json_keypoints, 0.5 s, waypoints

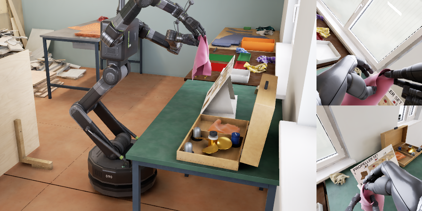R 553 1 1180, 55 39 -74, 58 -82 0, 0, tips 15 43 125, 24 52 126, 6 52 126, -10 43 56, -22 42 51. L 547 26 1128, 76 -63 -14, -63 -77 0, 30, tips 15 -25 124, 24 -69 125, 6 -69 125, -10 -40 66, -21 -39 59. Base. Camera 904 -2218 1556, -26 90 -36, 96 28 2
{"right": {"points": [486.9, -46.1, 1269.0, 547.0, 8.7, 1180.2, 558.5, -7.6, 1180.1], "thumb": [14.9, 43.1, 125.5], "index": [24.5, 52.3, 126.0], "middle": [6.4, 52.1, 126.1], "ring": [-10.0, 43.1, 55.9], "little": [-21.9, 42.0, 50.9]}, "left": {"points": [454.8, 101.5, 1145.6, 530.9, 7.0, 1128.3, 562.3, 45.3, 1128.4], "thumb": [14.8, -24.7, 124.2], "index": [23.9, -69.2, 125.5], "middle": [6.3, -69.3, 125.2], "ring": [-9.9, -40.1, 66.0], "little": [-21.3, -39.3, 59.4]}, "base": [0.0, 0.0, 0.000]}

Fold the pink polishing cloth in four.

{"right": {"points": [487.1, -45.8, 1268.9, 547.0, 9.1, 1180.1, 558.8, -7.6, 1180.0], "thumb": [16.2, 62.4, 118.3], "index": [21.5, 42.4, 122.0], "middle": [5.9, 43.3, 121.0], "ring": [-10.2, 43.3, 55.7], "little": [-21.4, 41.3, 51.2]}, "left": {"points": [455.0, 104.0, 1145.4, 531.1, 9.5, 1128.1, 562.6, 47.9, 1128.1], "thumb": [14.9, -24.6, 124.2], "ring": [-10.0, -40.7, 65.5], "little": [-21.1, -39.4, 59.5]}, "base": [-0.1, 0.0, 0.000]}
